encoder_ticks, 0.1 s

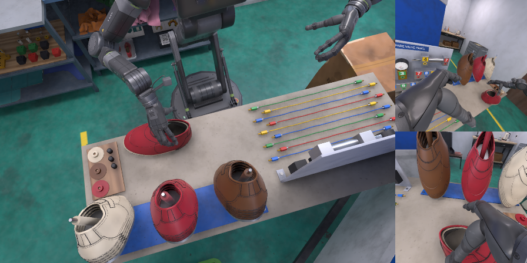R joints 0 47 0 120 46 -67 52, 424 -290 150, 9 47 -88, 95 -31 -7, 96, tips 15 -23 118, 21 115 120, 4 117 119, -13 117 116, -28 114 95. L joints 32 81 -26 116 130 -45 17, 390 217 379, -19 -83 -53, -96 26 -7, 96, tips 16 12 123, 21 -102 125, 3 -106 126, -13 -107 122, -27 -102 104. Torso joints 339. Base. Camera 808 -312 993, -37 10 -92, 33 94 -2
2049,2579,2043,3414,2567,1281,2635,96,15,-23,118,21,115,120,4,117,119,-13,117,116,-28,114,95,2416,2966,1755,3367,3531,1540,2245,96,16,12,123,21,-102,125,3,-106,126,-13,-107,122,-27,-102,104,339,0,0,2048

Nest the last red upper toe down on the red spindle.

1976,2599,2061,3446,2532,1335,2585,96,16,-23,117,21,118,117,4,117,119,-13,117,116,-28,114,95,2417,2965,1754,3366,3529,1539,2246,96,15,12,123,21,-105,125,3,-106,126,-13,-106,122,-28,-104,102,339,0,0,2048
